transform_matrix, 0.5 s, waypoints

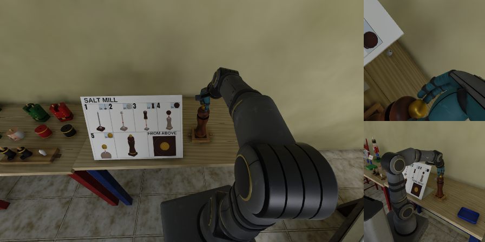R 459 -67 1016, -2 1 -100, 100 -7 -2, 33, tips 13 16 105, 20 62 105, 5 63 106. Base. Camera 16 140 1446, 65 -16 -74, -23 -97 0
matrix: 0.074 0.997 -0.018 0.459 0.997 -0.074 0.009 -0.067 0.007 -0.018 -1.000 1.016; gripper: 0.033; thumb: 0.013 0.016 0.105; index: 0.020 0.062 0.105; middle: 0.005 0.063 0.106
base: 0.000 0.000 0.000

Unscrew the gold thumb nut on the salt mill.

matrix: 0.940 0.342 -0.005 0.461 0.342 -0.940 0.006 -0.065 -0.003 -0.007 -1.000 1.018
